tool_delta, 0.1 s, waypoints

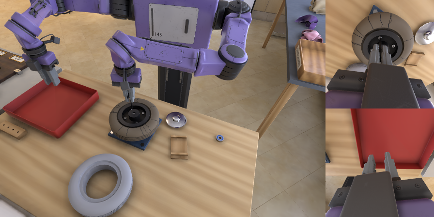R -429 465 573, 0 100 0, -98 0 21, 25. L -116 485 504, 0 100 1, 100 0 -6, 8. Base. Camera 637, 1 73 68, 100 -2 0

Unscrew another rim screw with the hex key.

R499500500500499500500 L502497500500499582492 B500500500
